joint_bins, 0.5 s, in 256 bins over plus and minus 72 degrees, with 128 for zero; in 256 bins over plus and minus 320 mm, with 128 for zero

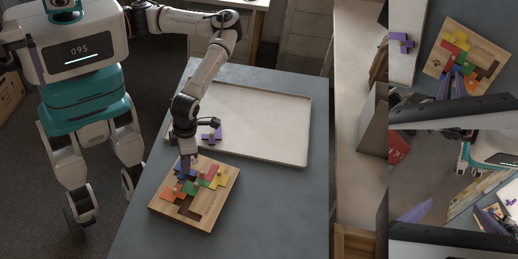R joints 160 41 -116 101 -36 106 -125, 312 -203 405, 0 0 -100, 0 100 0, 128. L joints 104 36 -112 97 -80 76 130, 479 174 67, 0 0 -100, 95 -30 0, 12. Torso joints 374. Base. Camera 1134 -173 1023, -59 34 -73, 48 87 2

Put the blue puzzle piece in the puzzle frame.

128 128 128 128 128 128 128 255 125 127 127 127 125 125 129 1 128 128 128 128
